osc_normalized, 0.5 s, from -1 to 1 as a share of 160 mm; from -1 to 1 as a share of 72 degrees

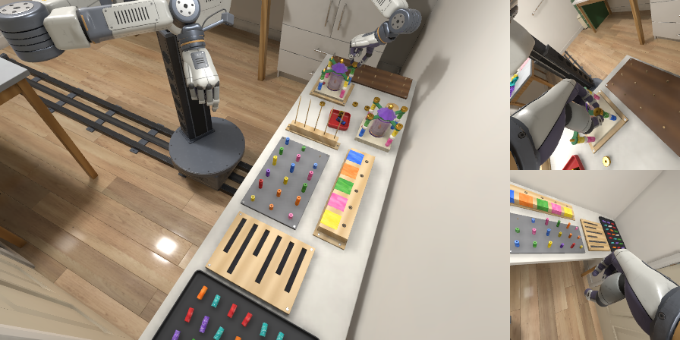R 485 -194 1010, 0 0 -100, 97 -26 0, 17, tips 15 24 125, 15 69 126, 6 43 74, -10 40 66, -22 39 60. L 513 425 918, 0 0 -100, 98 17 0, 6, tips 15 -32 124, 16 -62 126, 6 -45 63, -10 -43 56, -22 -42 51. Base. Camera 1014 -471 1517, -44 38 -81, 61 79 4

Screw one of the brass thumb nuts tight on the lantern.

[0.000, 0.000, 0.000, 0.000, 0.000, 0.000, 0.63, 0.000, 0.000, 0.000, 0.000, 0.000, 0.000, 0.000, 0.000, 0.000, 0.000, 0.000, 0.000, 0.000, 0.000, 0.000, 0.000, 0.000, 0.010, 0.000, 0.000, 0.290, 0.71, -0.011, 0.133, 0.031, -0.016, -0.151, 0.038, 0.000, 0.000, 0.006, 0.000, 0.000, 0.000, 0.000, 0.000, 0.000, 0.000, 0.000, 0.000]
